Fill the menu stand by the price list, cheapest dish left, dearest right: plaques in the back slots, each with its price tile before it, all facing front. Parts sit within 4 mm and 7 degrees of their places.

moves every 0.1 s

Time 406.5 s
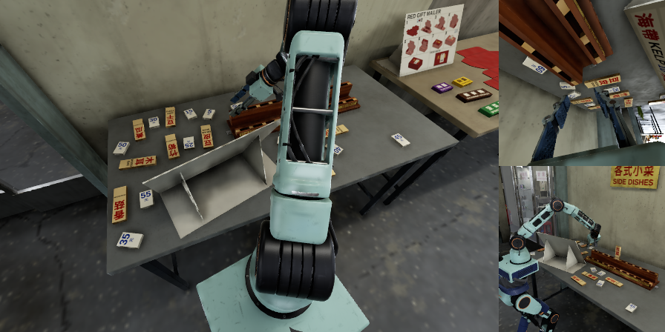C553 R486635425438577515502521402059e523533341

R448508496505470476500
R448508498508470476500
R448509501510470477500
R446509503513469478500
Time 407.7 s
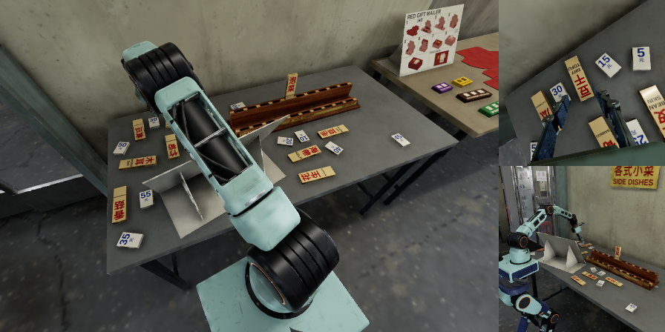C553 R411648431490591541599506513059e464553334

R454519503511478497500
R473515501506488499500
R490510501
R497506500500499501500
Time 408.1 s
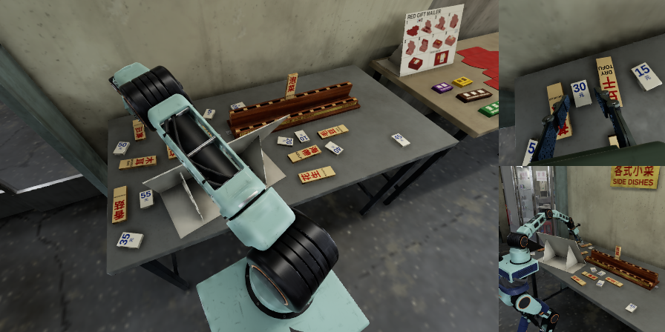C553 R397654432484587547594499534059e458562334

hold
hold
hold
hold
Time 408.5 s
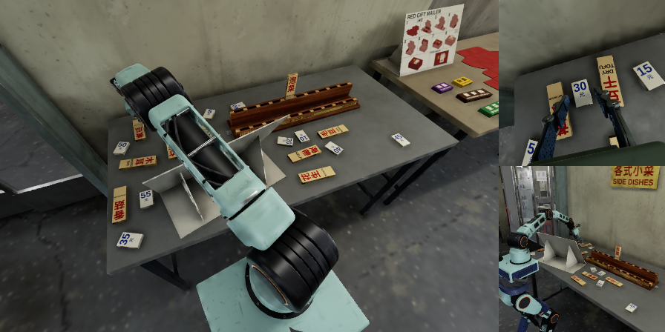C553 R397655432483587547594500534059e459562334

hold
hold
R500501501500500500495
R500504501
R500506501
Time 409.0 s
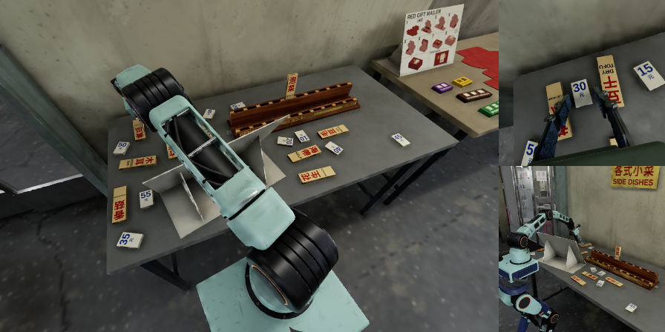C553 R397656432483587547594500534054e459563334

R499506501
R499505501
R499506500
R499506500
